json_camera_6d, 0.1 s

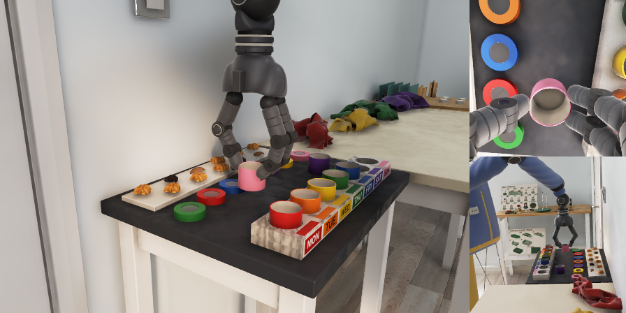R 29 9 652, -1 96 28, 82 17 -54, 38, tips 0 -30 176, 15 30 178, -15 30 178. Camera 274, 1 -96 -28
{"arm": {"position": [0.029, 0.009, 0.652], "rotation": [0.568, -0.227, 0.791, 0.823, 0.169, -0.543], "gripper": 0.038, "thumb": [0.000, -0.030, 0.176], "index": [0.015, 0.030, 0.178], "middle": [-0.015, 0.030, 0.178]}}

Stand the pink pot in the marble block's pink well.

{"arm": {"position": [0.066, -0.020, 0.670], "rotation": [0.569, -0.226, 0.791, 0.823, 0.166, -0.544], "gripper": 0.024, "thumb": [0.000, -0.022, 0.174], "index": [0.015, 0.024, 0.177], "middle": [-0.015, 0.023, 0.176]}}
